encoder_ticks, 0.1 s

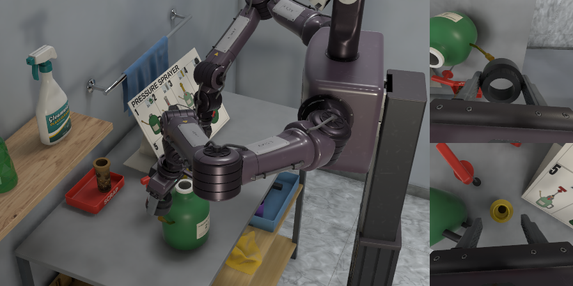R joints 96 44 -126 109 -45 -18 -49, 484 -170 941, 30 10 -95, 31 -95 0, 66. L joints 107 52 -115 120 -64 -10 138, 472 182 1053, 28 -8 -96, 30 95 1, 66. Torso joints 849. Base. Camera 77 1443 2220, 16 -79 -60, -98 -20 1
3142,2552,618,3294,1536,1838,1492,66,3263,2643,744,3410,1319,1937,3613,66,849,0,0,2048

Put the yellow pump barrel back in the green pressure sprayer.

3138,2550,617,3289,1540,1837,1490,66,3263,2642,744,3409,1320,1937,3612,56,849,0,0,2048
